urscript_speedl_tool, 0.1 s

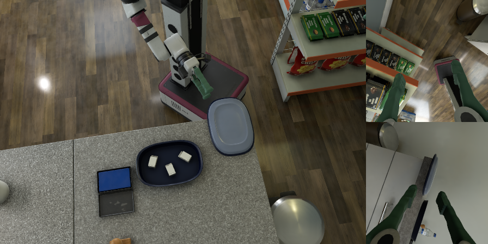R 42 979 547, 52 20 -83, 11 -98 -17, 45. L 631 870 809, 0 100 0, -60 0 -80, 100. Camera 997, -4 91 40, 100 4 0

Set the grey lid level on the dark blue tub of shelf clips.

speedl(in_tool([0.000, -0.008, 0.006, 0.00, 0.00, 0.00]), a=5) # right
rq_move(141) # right
speedl(in_tool([0.000, 0.001, 0.000, 0.00, 0.00, 0.00]), a=5) # left
rq_move(0) # left
